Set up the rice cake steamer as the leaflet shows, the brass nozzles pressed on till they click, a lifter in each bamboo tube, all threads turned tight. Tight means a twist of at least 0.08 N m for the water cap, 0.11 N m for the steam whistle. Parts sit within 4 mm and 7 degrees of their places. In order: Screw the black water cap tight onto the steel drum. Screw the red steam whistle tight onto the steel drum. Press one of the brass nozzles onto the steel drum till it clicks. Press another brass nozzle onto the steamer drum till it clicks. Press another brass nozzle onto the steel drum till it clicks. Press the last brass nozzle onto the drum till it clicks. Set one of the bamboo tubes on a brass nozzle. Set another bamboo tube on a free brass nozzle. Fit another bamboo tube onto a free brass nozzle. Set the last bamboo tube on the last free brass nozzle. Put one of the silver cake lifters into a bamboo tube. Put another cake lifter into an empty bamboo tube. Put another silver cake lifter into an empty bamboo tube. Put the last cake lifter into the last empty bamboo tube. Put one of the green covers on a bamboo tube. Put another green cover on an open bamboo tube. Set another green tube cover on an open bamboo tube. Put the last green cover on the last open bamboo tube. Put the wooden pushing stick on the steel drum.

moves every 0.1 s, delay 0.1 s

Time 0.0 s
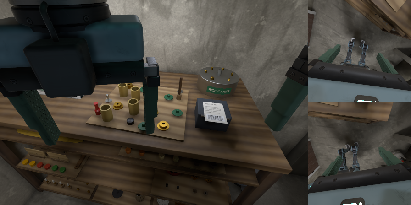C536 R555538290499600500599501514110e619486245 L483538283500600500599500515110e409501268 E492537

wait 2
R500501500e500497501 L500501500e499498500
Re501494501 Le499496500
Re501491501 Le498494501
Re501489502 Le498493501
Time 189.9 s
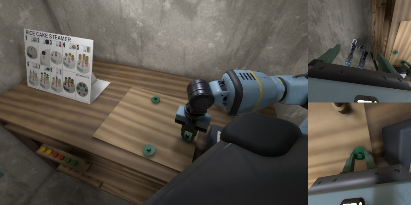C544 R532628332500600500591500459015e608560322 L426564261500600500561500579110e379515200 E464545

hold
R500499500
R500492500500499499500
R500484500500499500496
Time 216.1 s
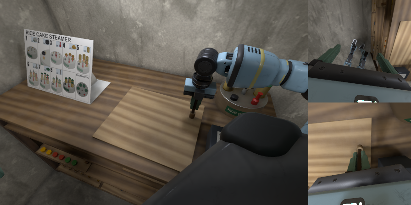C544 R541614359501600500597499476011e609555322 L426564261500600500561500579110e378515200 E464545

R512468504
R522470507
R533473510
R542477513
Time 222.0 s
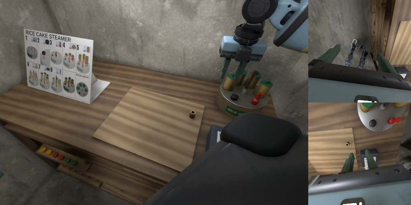C544 R563577357500600500597500475034e622539310 L426564261500600500561500579110e378515200 E464545

hold
hold
hold
hold
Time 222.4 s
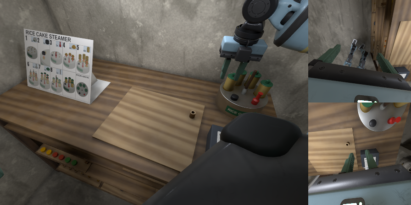C544 R563577357500600500597500475034e622539310 L426564261500600500561500579110e378515200 E464545

hold
hold
hold
hold
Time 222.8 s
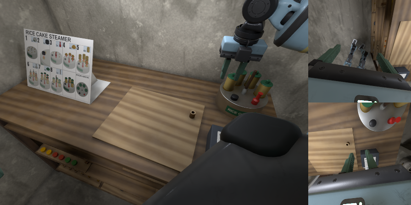C544 R563577357500600500597500475034e622539310 L426564261500600500561500579110e379515200 E464545

done
